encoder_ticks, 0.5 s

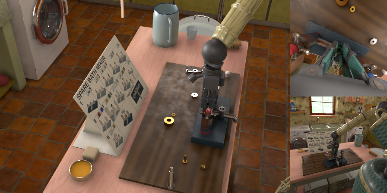R joints 149 16 32 114 -37 -52 51, 635 -73 975, -1 0 -100, -7 -100 0, 16. Torso joints 516. Base. Camera 797 1007 1925, 6 -75 -65, -100 -7 0
3746,2234,2410,3351,1632,1459,2629,16,516,0,0,2048

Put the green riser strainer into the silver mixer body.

3747,2229,2411,3354,1627,1465,2636,11,516,0,0,2048
